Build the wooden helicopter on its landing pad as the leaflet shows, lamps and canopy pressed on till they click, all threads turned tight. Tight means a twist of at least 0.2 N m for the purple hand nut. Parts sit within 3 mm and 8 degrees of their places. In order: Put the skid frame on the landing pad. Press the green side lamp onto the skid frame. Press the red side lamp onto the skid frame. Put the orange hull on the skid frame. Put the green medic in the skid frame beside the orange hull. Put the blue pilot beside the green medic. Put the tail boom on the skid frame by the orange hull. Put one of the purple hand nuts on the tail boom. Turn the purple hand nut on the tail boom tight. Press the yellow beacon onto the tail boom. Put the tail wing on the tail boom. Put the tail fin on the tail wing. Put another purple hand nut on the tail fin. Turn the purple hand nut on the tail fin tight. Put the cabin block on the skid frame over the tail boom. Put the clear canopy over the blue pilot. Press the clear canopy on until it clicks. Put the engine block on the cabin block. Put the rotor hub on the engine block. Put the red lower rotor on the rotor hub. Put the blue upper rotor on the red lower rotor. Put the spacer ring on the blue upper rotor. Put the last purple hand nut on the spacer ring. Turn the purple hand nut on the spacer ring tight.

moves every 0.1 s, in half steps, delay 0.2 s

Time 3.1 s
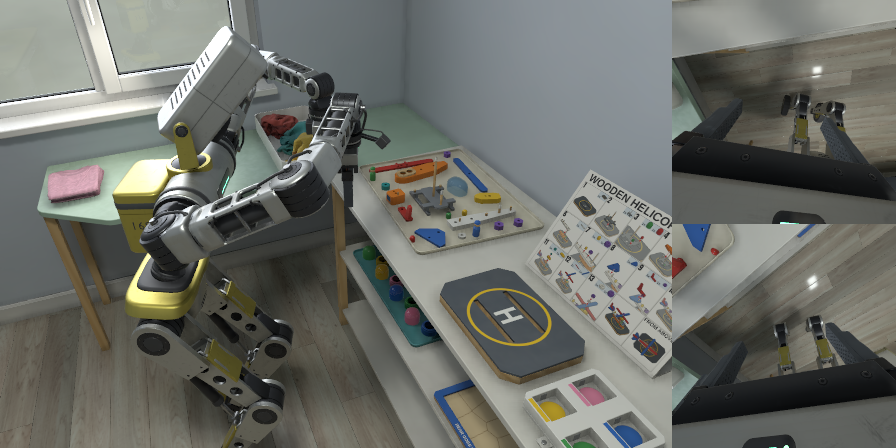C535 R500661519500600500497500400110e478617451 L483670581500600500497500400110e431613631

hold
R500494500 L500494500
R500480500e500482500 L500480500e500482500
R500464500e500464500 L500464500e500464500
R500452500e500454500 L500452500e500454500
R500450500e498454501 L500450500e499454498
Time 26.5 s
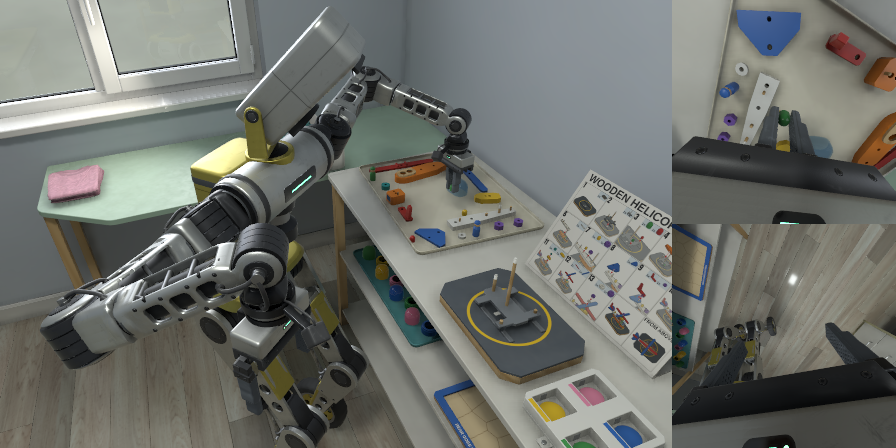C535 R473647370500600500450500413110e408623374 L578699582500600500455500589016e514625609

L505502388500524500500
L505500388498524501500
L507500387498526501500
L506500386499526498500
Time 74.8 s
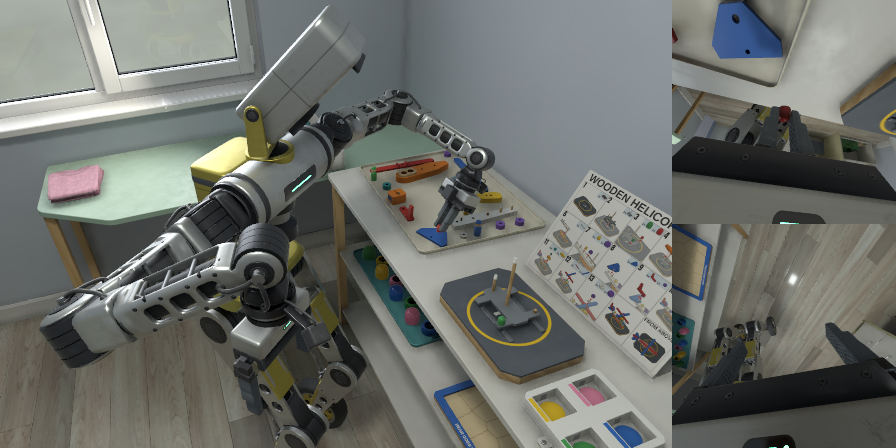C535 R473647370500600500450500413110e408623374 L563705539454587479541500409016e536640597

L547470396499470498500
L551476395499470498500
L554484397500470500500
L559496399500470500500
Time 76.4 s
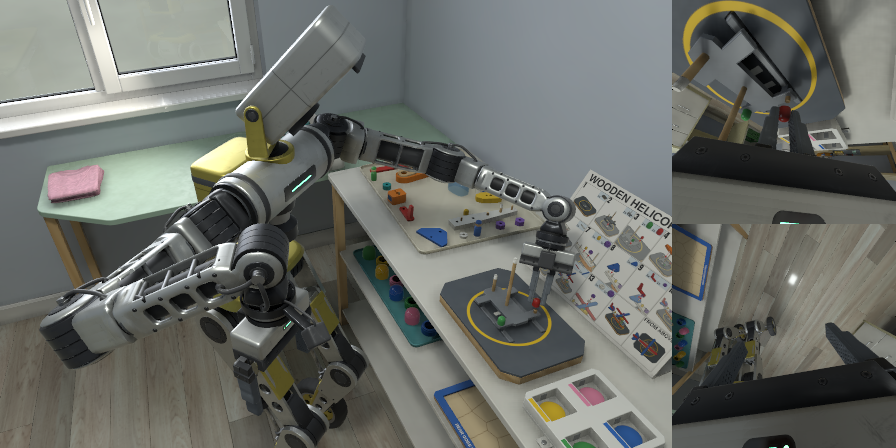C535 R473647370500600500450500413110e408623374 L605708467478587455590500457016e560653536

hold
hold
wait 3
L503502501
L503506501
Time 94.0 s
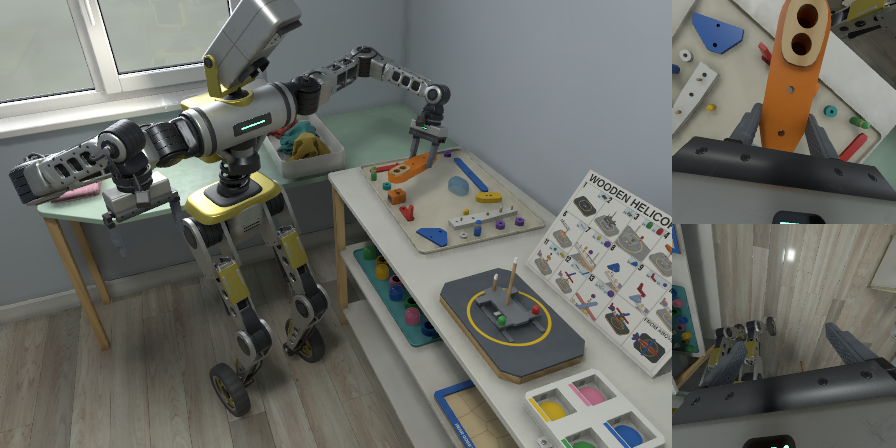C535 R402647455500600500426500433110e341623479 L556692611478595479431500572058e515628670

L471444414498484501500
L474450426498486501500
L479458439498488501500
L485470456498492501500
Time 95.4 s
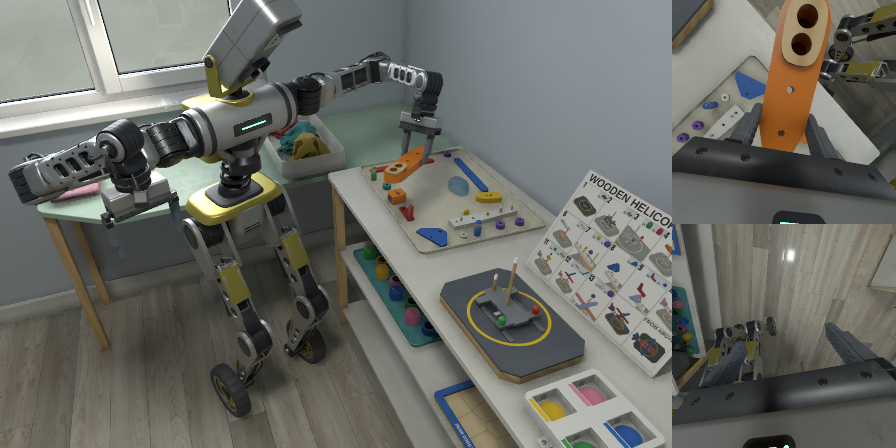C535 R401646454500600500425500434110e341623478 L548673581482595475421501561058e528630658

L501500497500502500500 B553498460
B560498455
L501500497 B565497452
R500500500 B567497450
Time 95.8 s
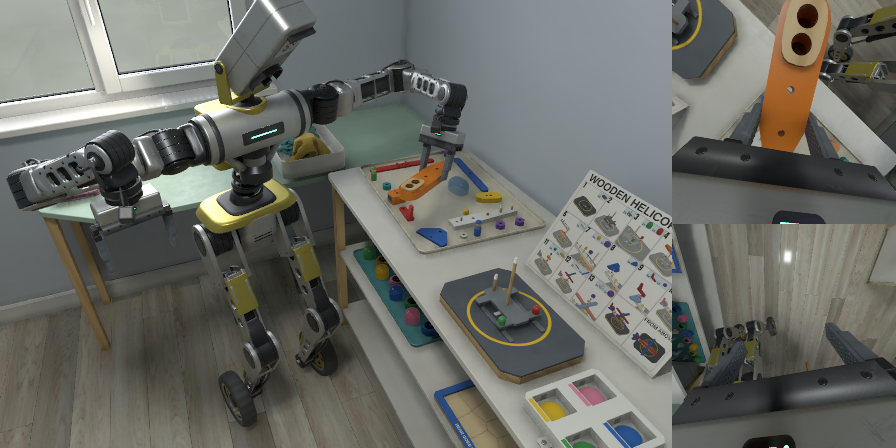C535 R400647442500600500419500442110e343623472 L559674554479595477427500568058e546631633

B568497448
B568497448
B566497450
B562497453
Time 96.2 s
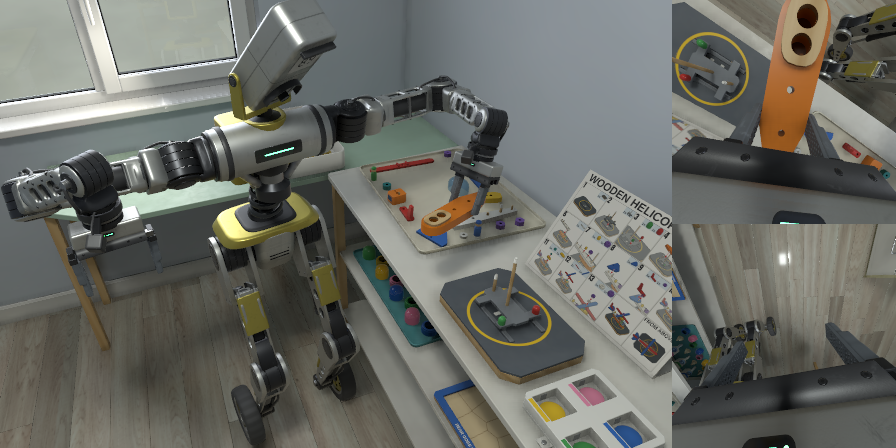C535 R397647424500600500411500454110e345623463 L571674511476595481438500578058e570631591

B557497457
B550498463
B541499469
B532499476
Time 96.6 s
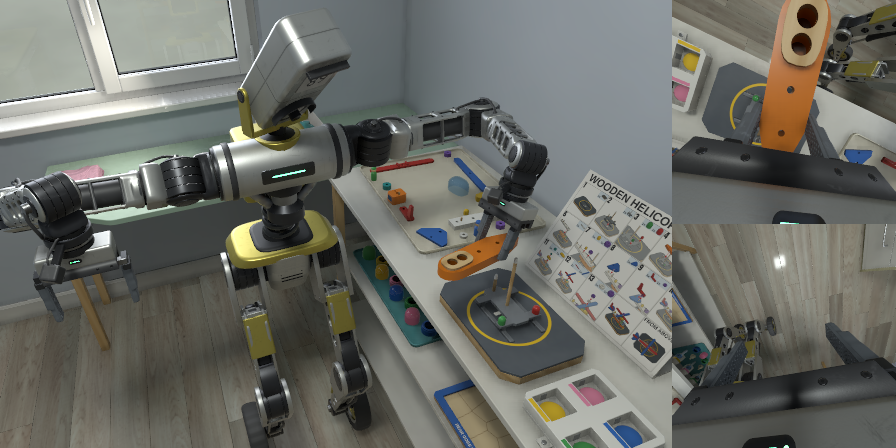C535 R391647407500600500406500467110e345623453 L576674469473595485450500586058e586631549

B522500483
R500500500 L500498504498498501500 B511500491
B503500500
L500498504 B499500510
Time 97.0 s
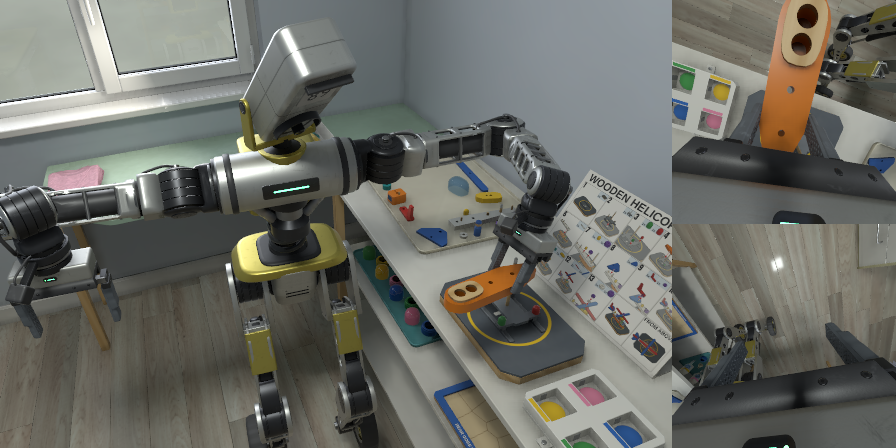C535 R387647399500600500403500474110e345623448 L576674446472595487456500590058e592631525

B499500521
R502500499 B500500531
B501500540
R502500499 L501498502 B501500548
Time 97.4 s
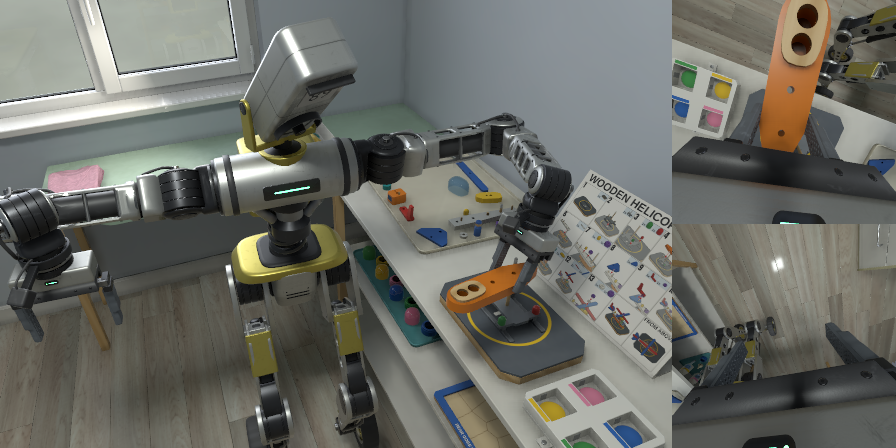C535 R390647396500600500404500472110e346623444 L577674449472595485453500589058e591630528

R502500499 B500500556
B500500563
B500500570
L501500502 B500500575
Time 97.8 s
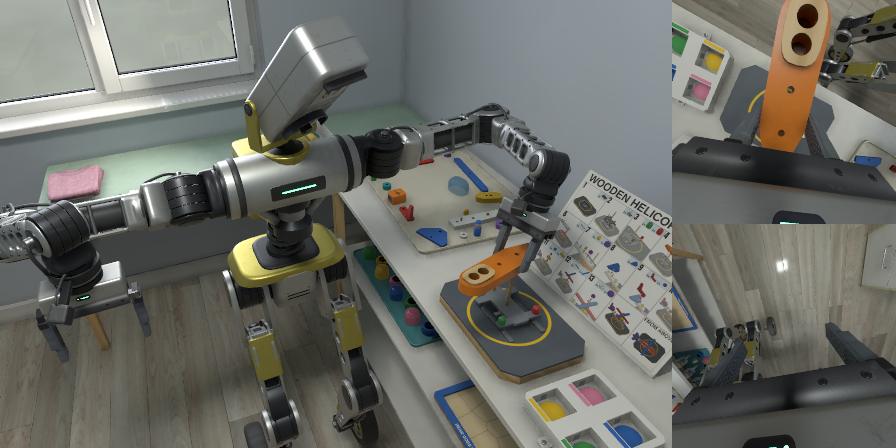C535 R406647387500600500409500459110e356623429 L584674465475595482442500581058e587630546

R502500499 B500500578
B500500580
B500500582
B500500582
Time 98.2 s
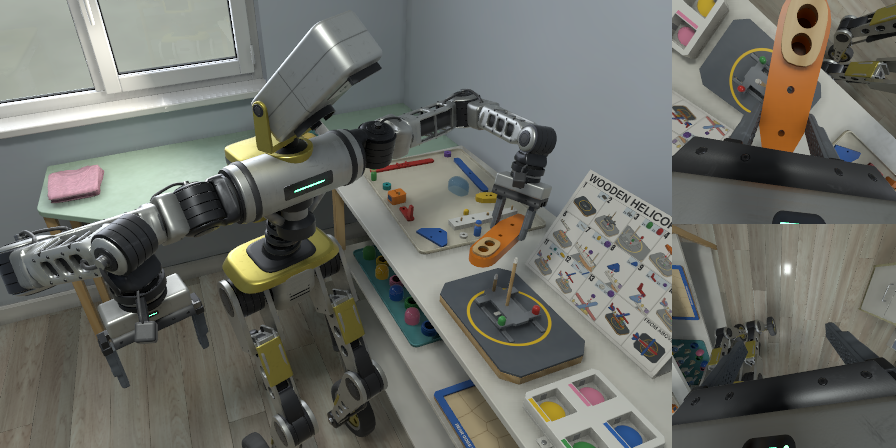C535 R433647378500600500420500440110e375623407 L590674493479595477425500567058e574630572

B500500581
B500500578
B500500574
B500500568
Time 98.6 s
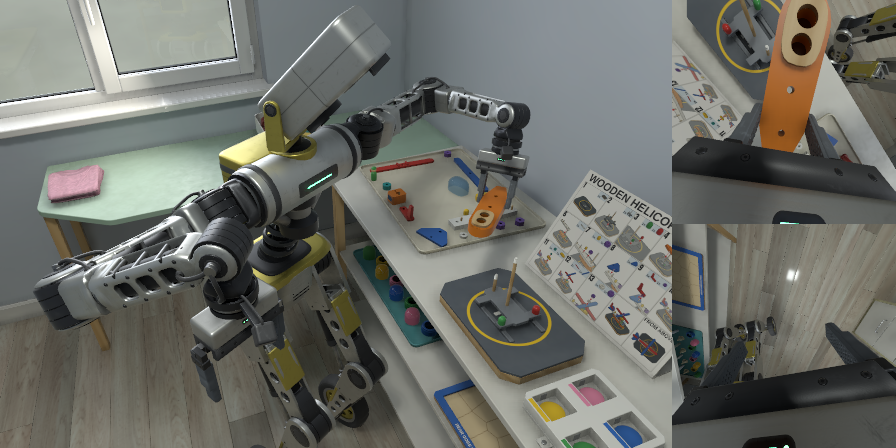C535 R464647374500600500436500423110e401623389 L588674524486595472412500547058e555630597

B500500562
R497500499 B500500555
L499498498 B500500547
B500500538
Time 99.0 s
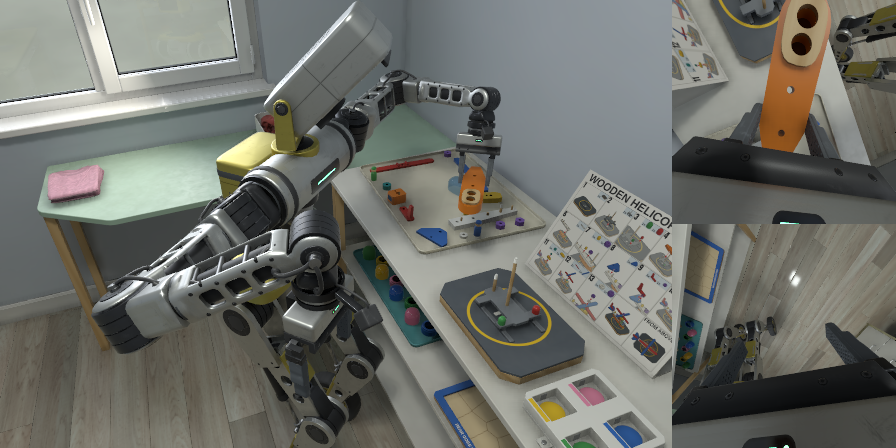C535 R491647377500600500454500411110e426623378 L582674549492595470404500528058e534630614

B500500529
B500500519
R497500499 L501500497 B500500509
hold
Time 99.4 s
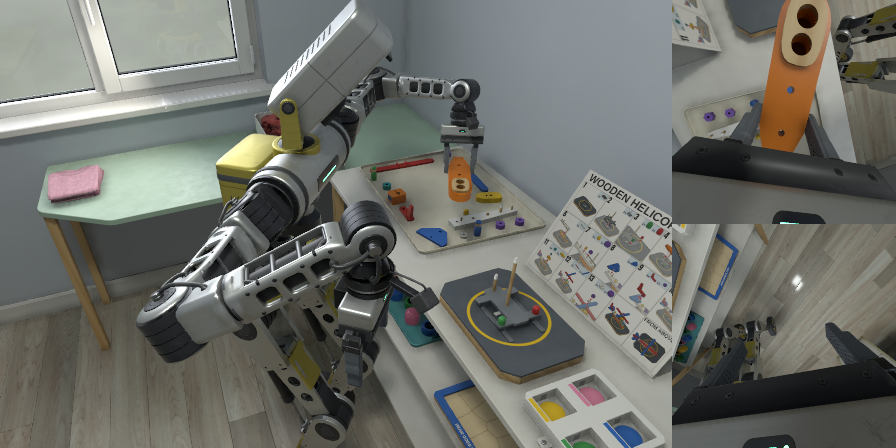C535 R506647381500600500465500406110e441623375 L575674563495595469401500516058e520630621

hold
L500498500
hold
hold
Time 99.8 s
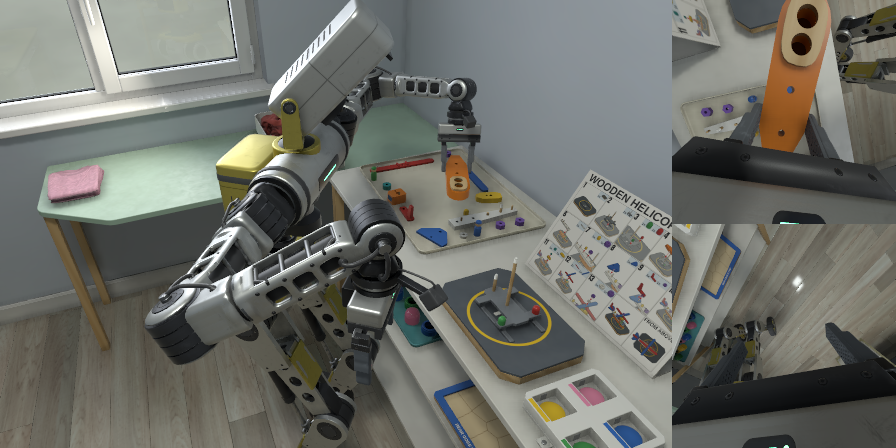C535 R507647382500600500466500406110e443623374 L575674564496595469401500514058e519630622

L502498481500496500500
L507498461500492500500
L511498432500490500500
L514498411500486500500
L518498397500482500500
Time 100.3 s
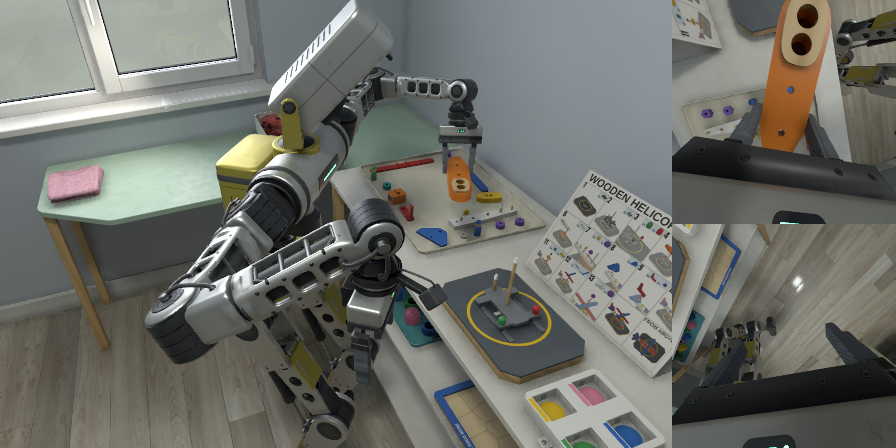C535 R507647382500600500466500406110e443623374 L575674560496595469401500512058e521631621

L520496392497480499500
L519496390497480499500
L517496389498480501500
L517496391500480500500e578506423
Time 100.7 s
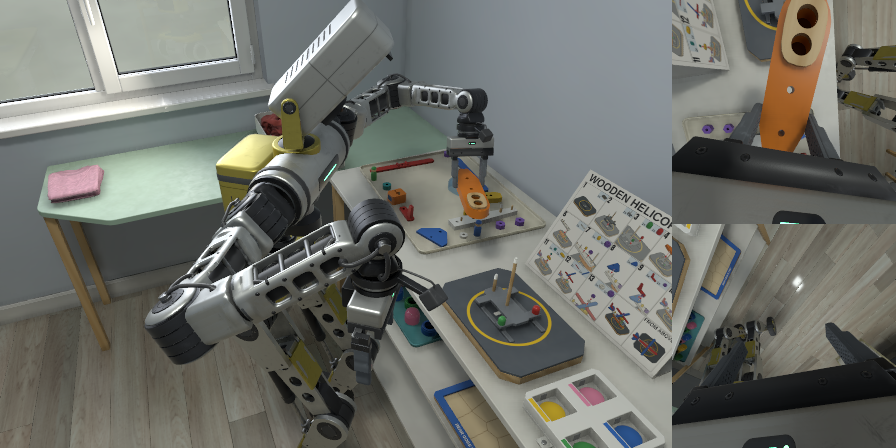C535 R507647382500600500466500406110e443623374 L579673540500595469400500499058e536635613

L517496391500480500500e569500423
L517496391499480498500
L517496391497482499500
L518496393497482499500
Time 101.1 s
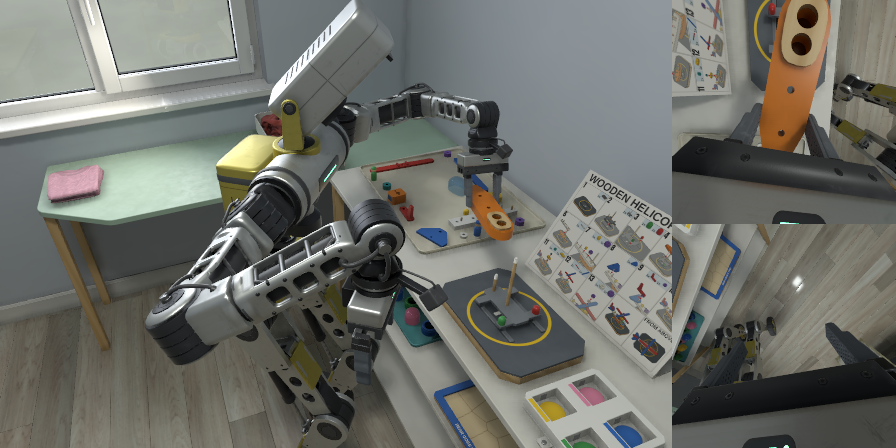C535 R507647382500600500466500406110e443623374 L583673516505595470401500485058e553636597

L518498397500482500500
L516502412500484500500
L512506429497488499500
L507514456
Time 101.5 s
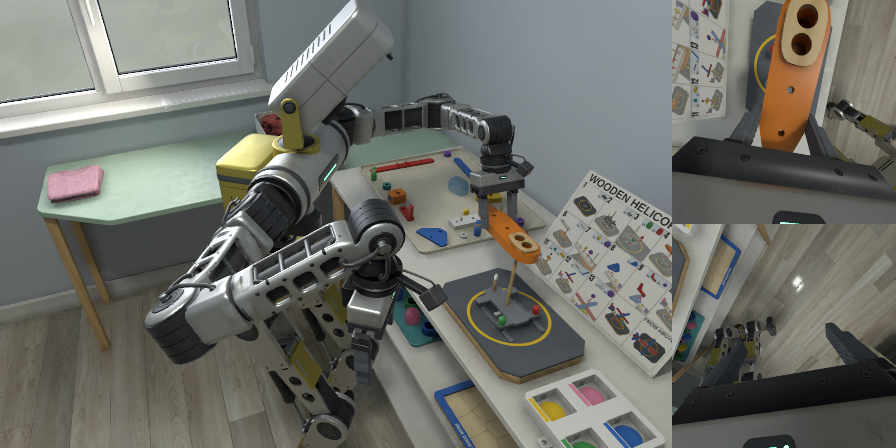C535 R507647382500600500466500406110e443623374 L586672493509595471404500471058e564637577

L504518480
L502512495500500500500
L500504500
hold
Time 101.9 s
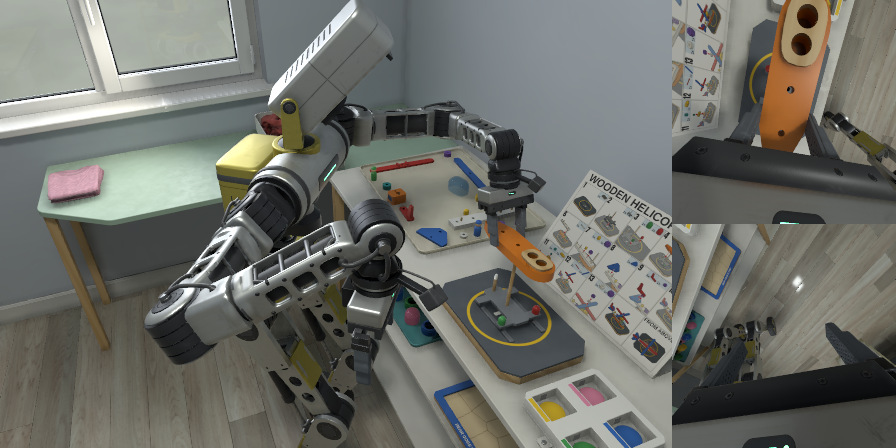C535 R507647382500600500466500406110e443623374 L588675483511595471406500466058e566638567

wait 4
L500500500
L500502500
L500506500500502500500
L500508500
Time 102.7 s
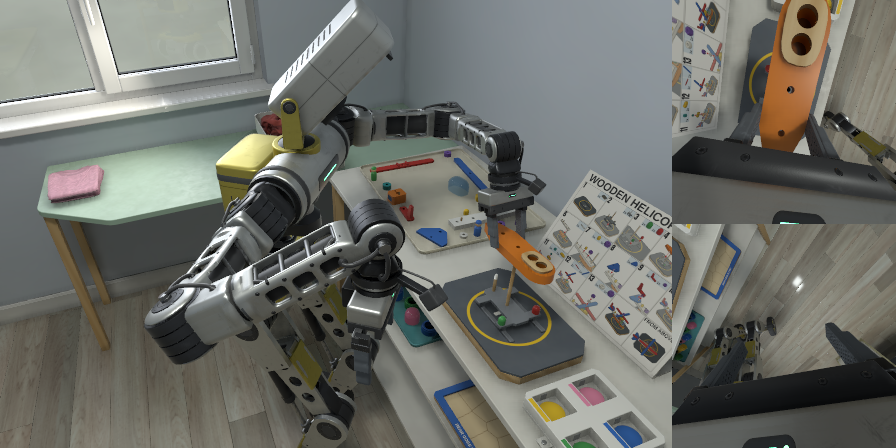C535 R507647382500600500466500406110e443623374 L588676483510595471406500466058e566638567

L500510500
L500510500
L500510500
L500510500
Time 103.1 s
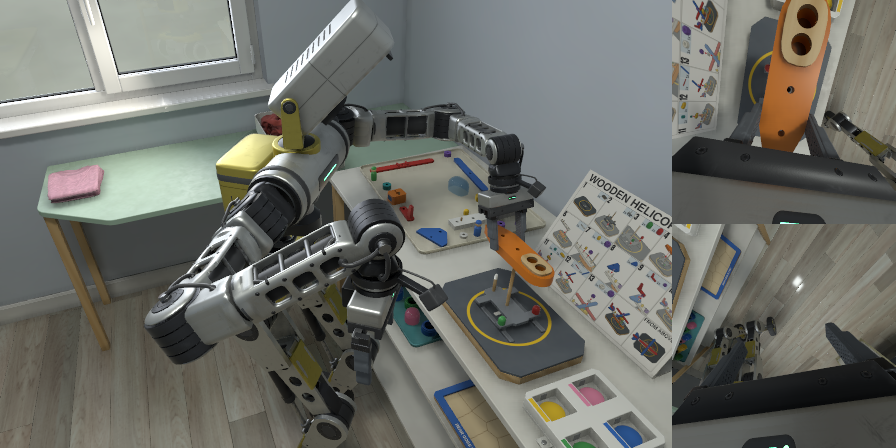C535 R507647382500600500466500406110e443623374 L588678483510595471406500467058e566639567

L500510500
L500510500
L500508500e500494504
L500506500e500498500
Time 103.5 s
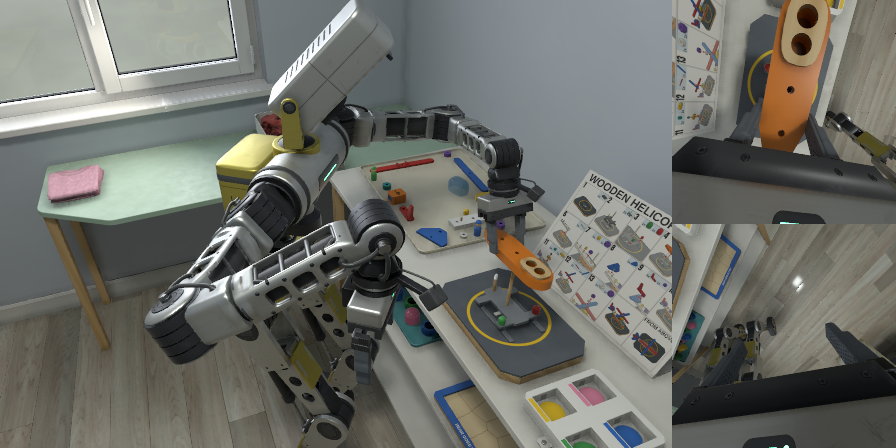C535 R507647382500600500466500406110e443623374 L588680483510595471406500467058e566640567

L500502500
L500504500
L500506500
hold
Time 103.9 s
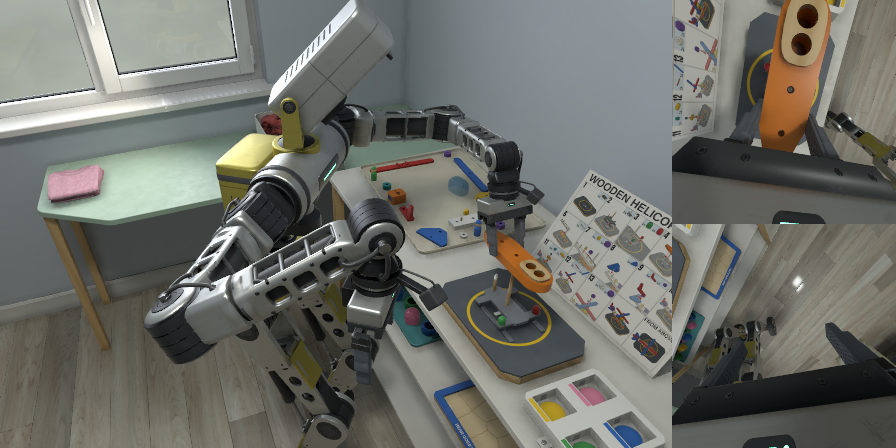C535 R507647382500600500466500406110e443623374 L588681483510595471406500467058e566640567

hold
L500500500
L500512500
L500528500
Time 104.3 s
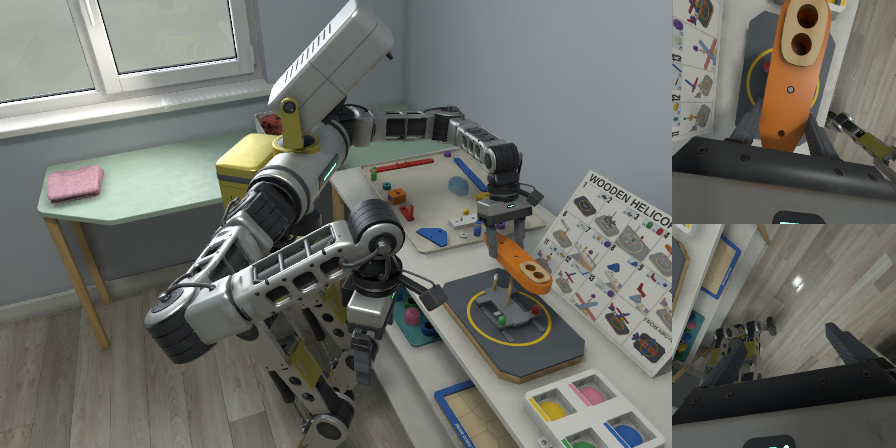C535 R507647382500600500466500406110e442623374 L588682483510595471406500467058e566641568

L500542500
L498550501
L498552501
L501548502
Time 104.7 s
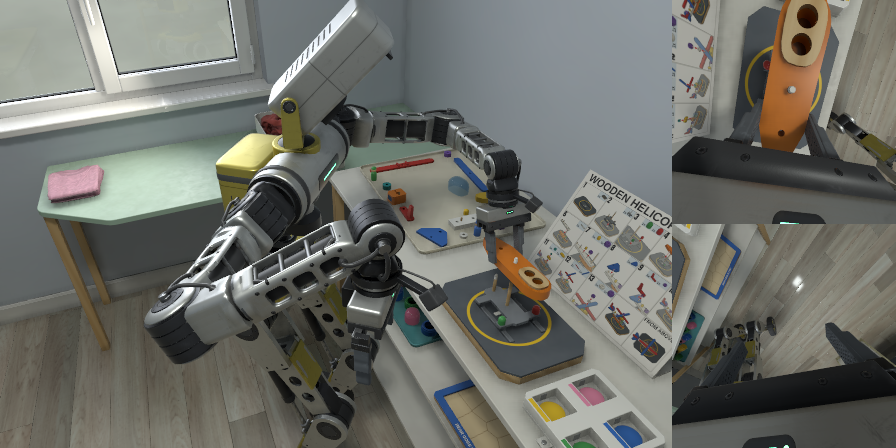C535 R507647382500600500466500406110e442623374 L589688483510595471406500467058e566643568

L501536502
L500524500
hold
L500502500
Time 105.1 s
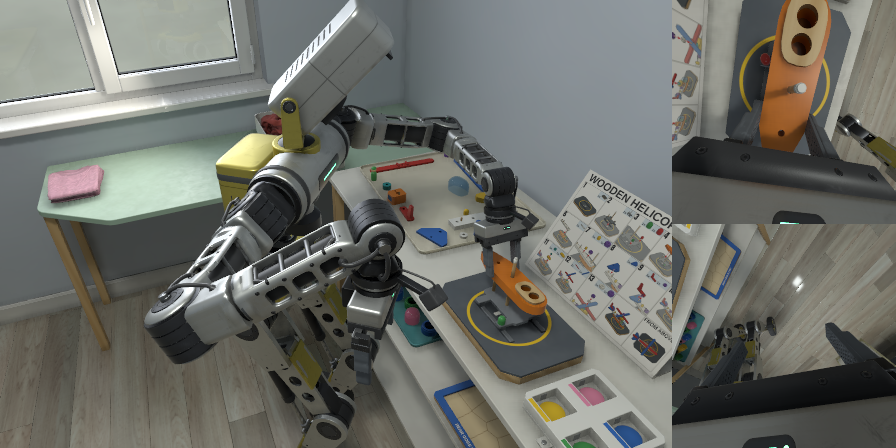C535 R507647382500600500466500406110e442623374 L588698483510595471406500467058e565648568

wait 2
L500502500
L500506500e501496502
L500510500
L500510500
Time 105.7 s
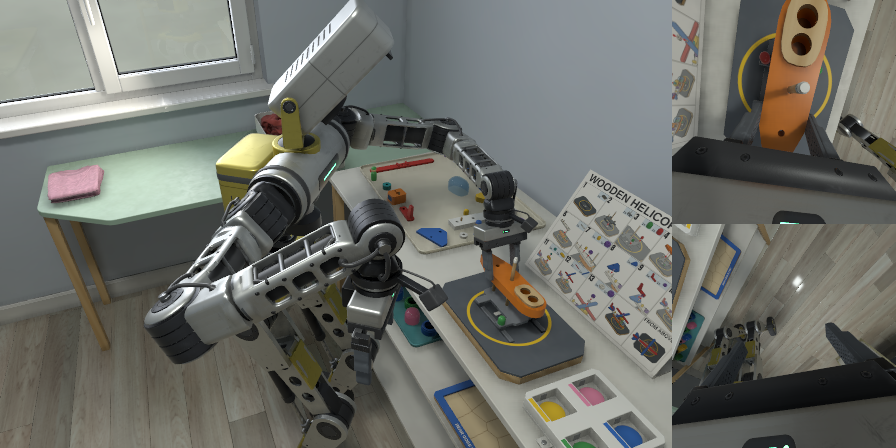C535 R507647382500600500466500406110e442623374 L589700483510595471406500467058e564649568

L498512501
L500510500
L500510500
L499510498
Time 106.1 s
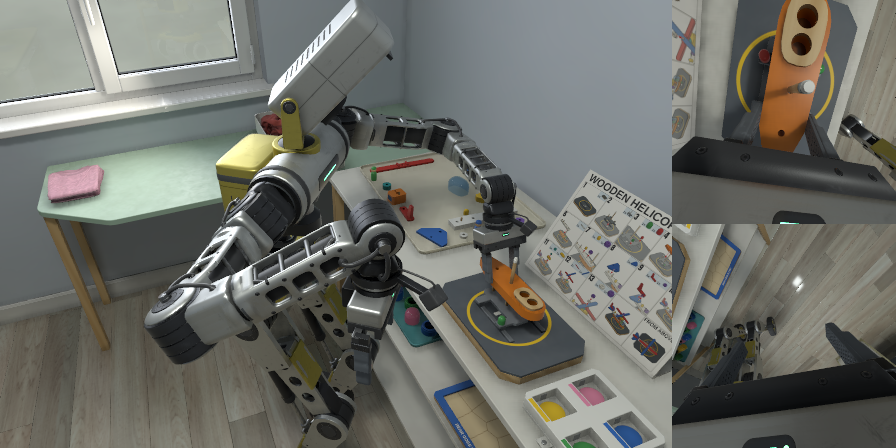C535 R507647382500600500466500406110e443623374 L588702483510595471406500467058e564649568

L499510498
L500510500
L500512500
L500512500
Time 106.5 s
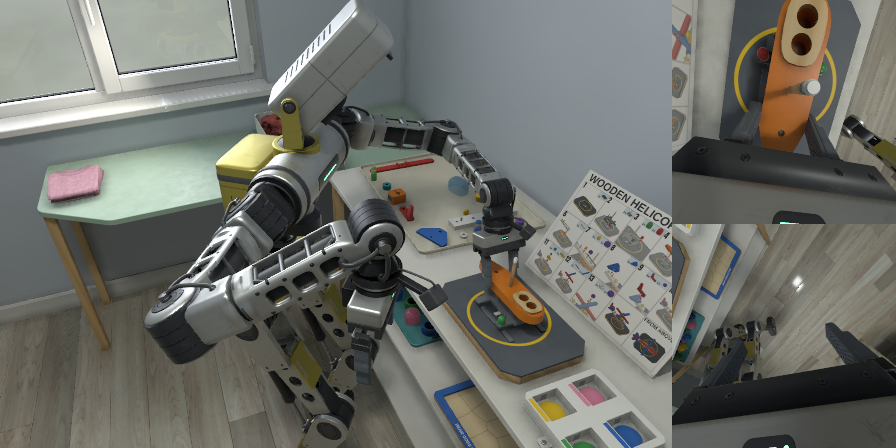C535 R507647382500600500466500406110e443623374 L588704483510595471406500467058e564650568

L500510500
L500510500
L500510500
L500510500
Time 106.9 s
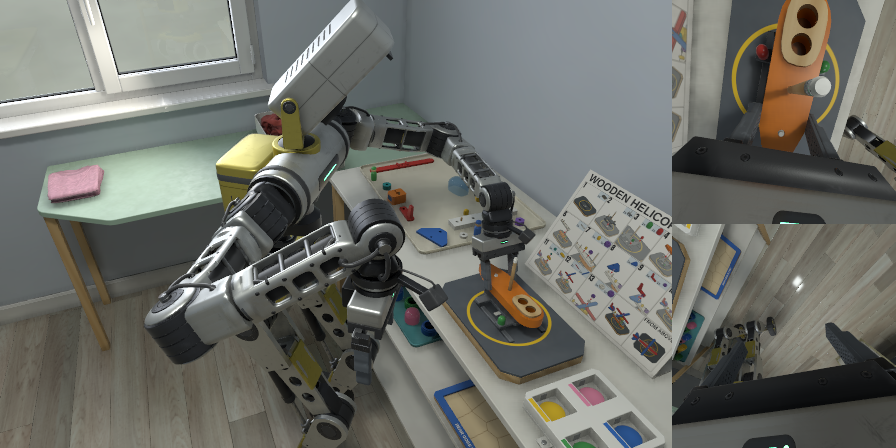C535 R507647382500600500466500406110e443623374 L588707483510595471406500467058e564651568

L500510500
L500510500
L500510500
L500512500
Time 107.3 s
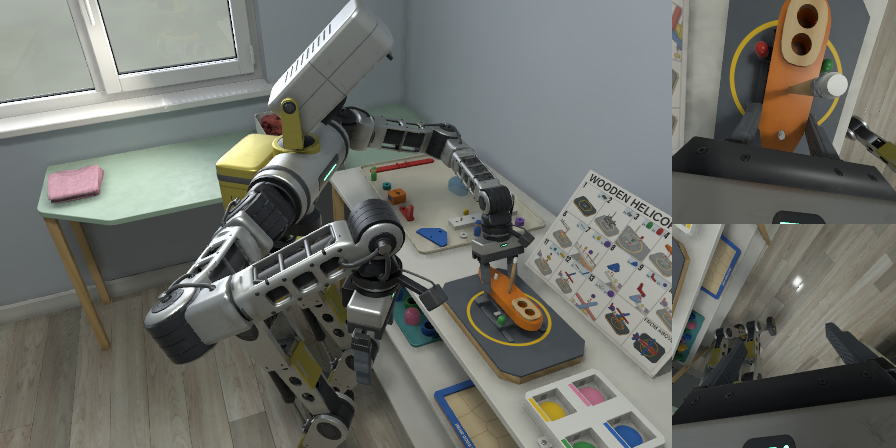C535 R507647382500600500466500406110e443623374 L588709483510595471406500467058e564653568

L498512501
L500508500
L500506500
L500504500
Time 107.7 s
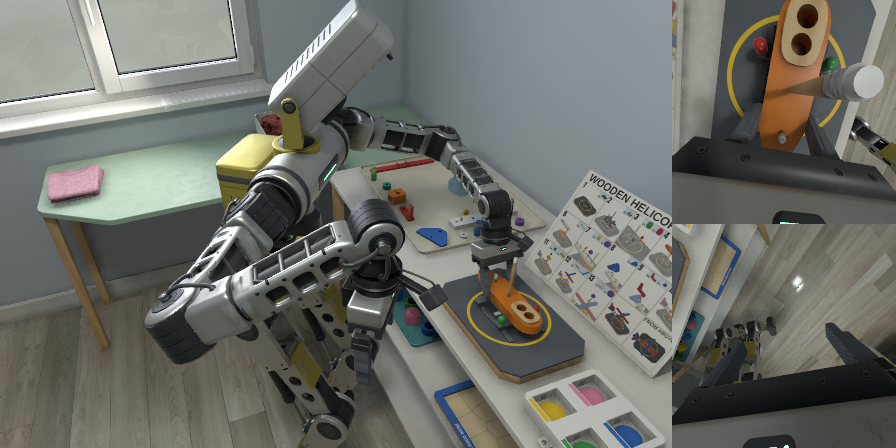C535 R507647382500600500466500406110e443623374 L588712483510595471406500467058e563654567

L500504500
L500502500
hold
hold
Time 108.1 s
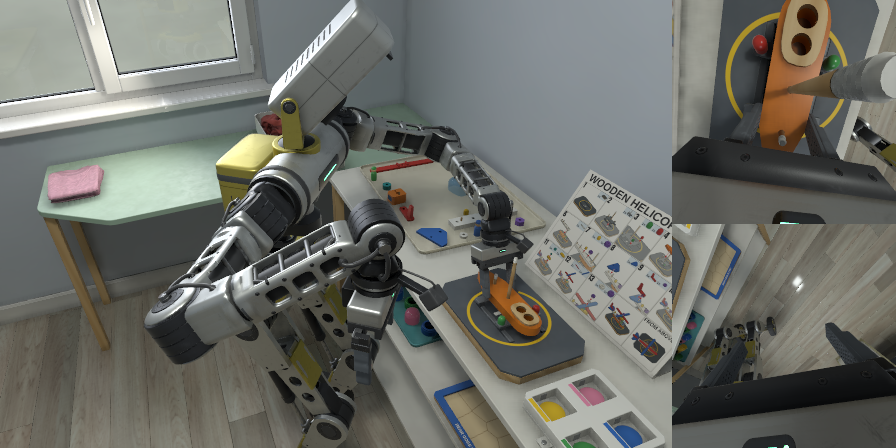C535 R507647382500600500466500406110e443623374 L589713483510595471406500467058e563654567

L500502500500500500511
hold
hold
hold
hold
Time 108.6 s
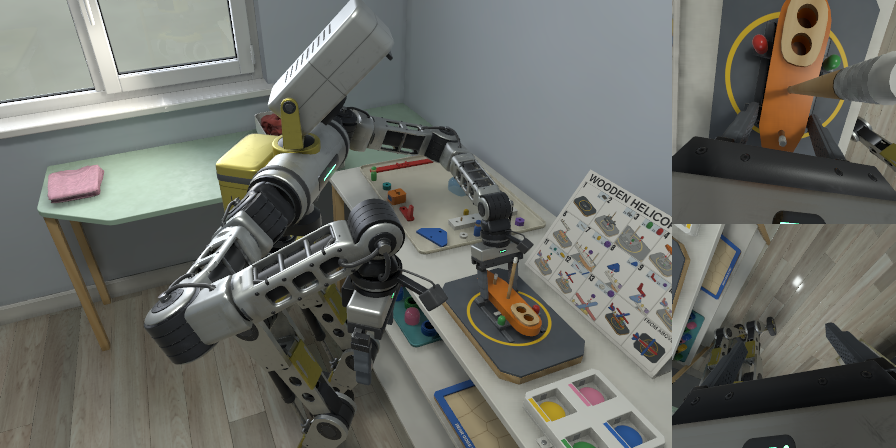C535 R507647382500600500466500406110e443623374 L589714483510595471406500467069e563654567

hold
L500482500
L497462504
L494442519
L486438540500500500473
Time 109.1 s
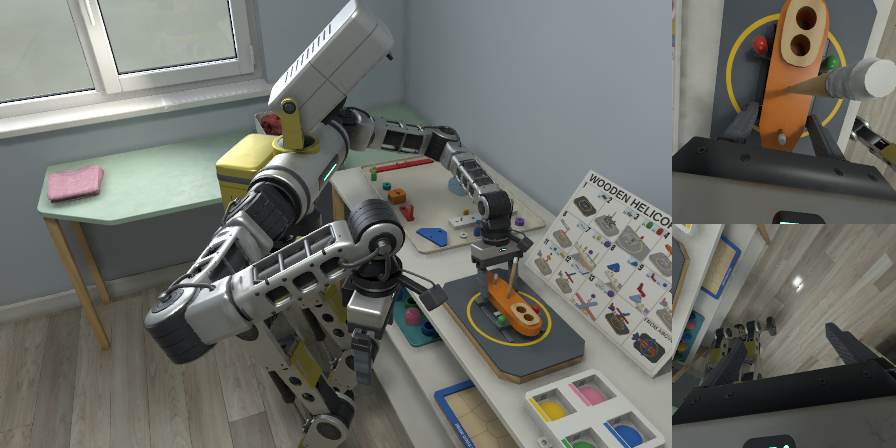C535 R507647382500600500466500406110e443623374 L588711483510595471406500467069e563654567

L474458569504500503500e487470564
L466488593508500503500
L463506605511502504500
L465508609509502505500
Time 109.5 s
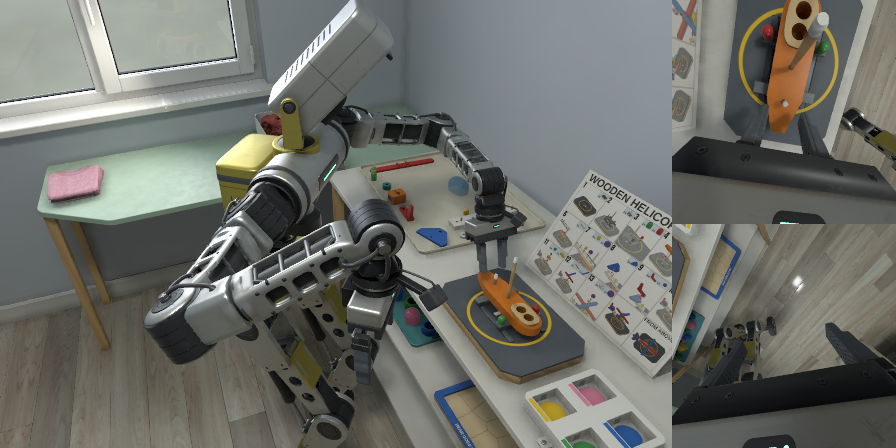C535 R507647382500600500466500406110e443623374 L584701494509596473406500467042e562648576

L467506610509502505500
L470506611510502502500
L476508610510502502500
L481508610509502505500
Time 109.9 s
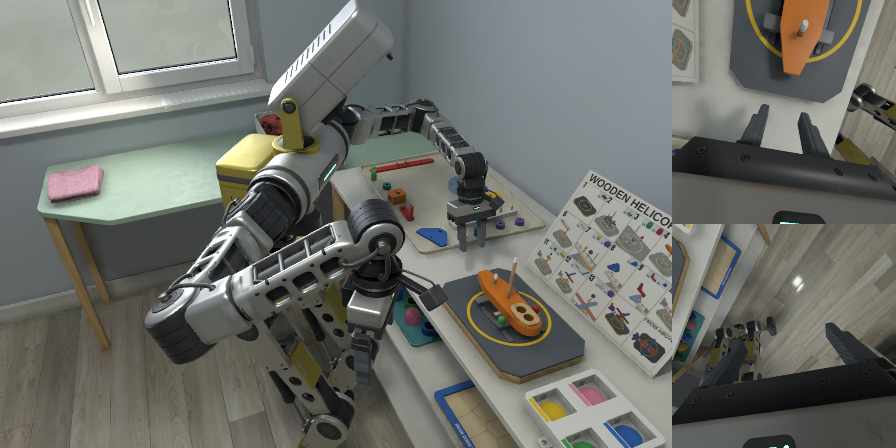C535 R507647382500600500466500406110e443623374 L577702517507597479405500468042e553645595

L488506611509502505500
L491506614511502504500
L493506613511502504500
L495506612510502502500
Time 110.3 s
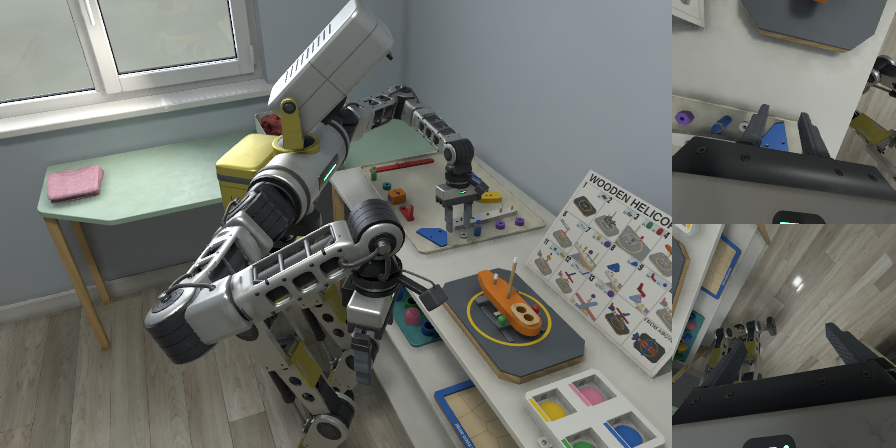C535 R507647382500600500466500406110e443623374 L573704541505599485405500470042e539640610

L491506612508502503500
L482506612511502504500
L472506610511502504500
L466504606510502502500e425472524
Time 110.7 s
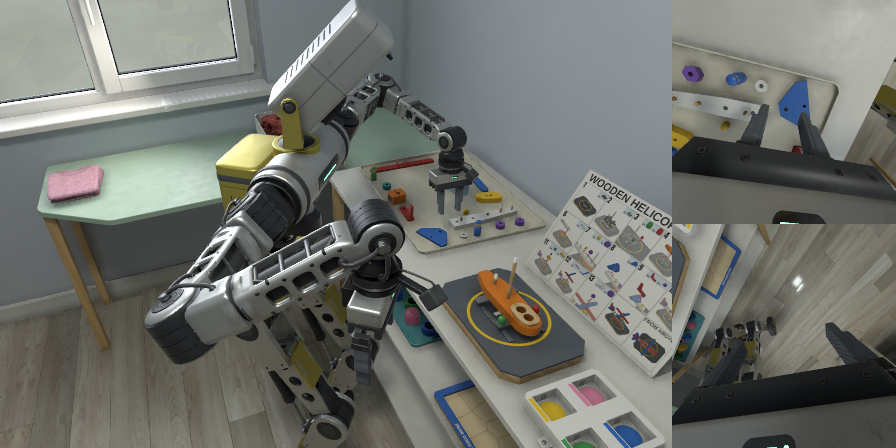C535 R507647382500600500466500406110e443623374 L571705565503600492404500471042e524634620

L458504604508502503500
L451504600508502503500
L444506599511502504500
L441504596511502504500
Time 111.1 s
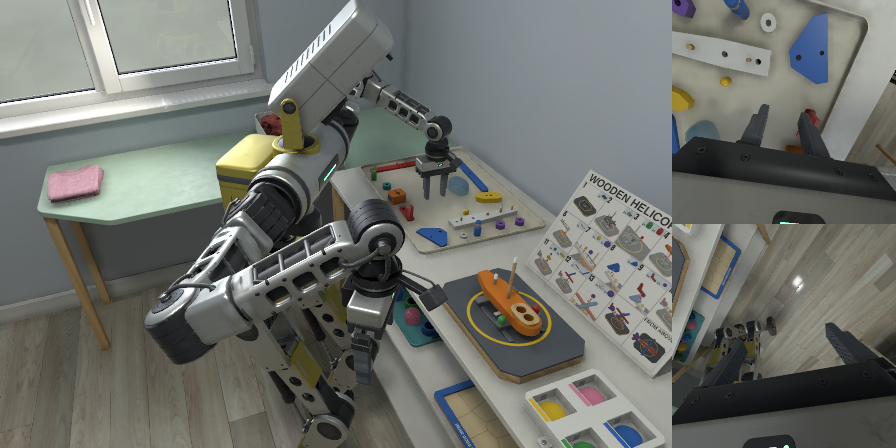C535 R507647382500600500466500406110e443623374 L564706587501600498404500473042e508627625

L438504595511500504500
L440504595510500502500e432472493
L440506595510502502500e436478492
L440506595510502502500
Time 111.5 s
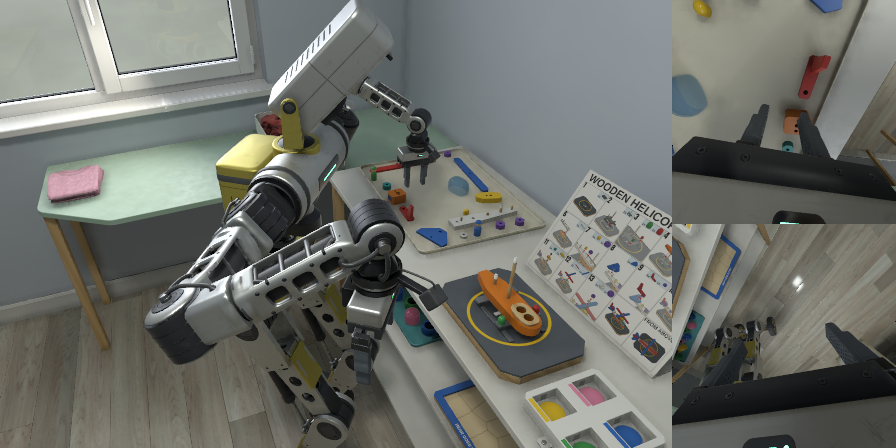C535 R507647382500600500466500406110e443623374 L551707608499600505404500474042e493619625

L441506596510502502500
L441506596509502505500
L441504594509502505500e461488488
L443504588510502502500
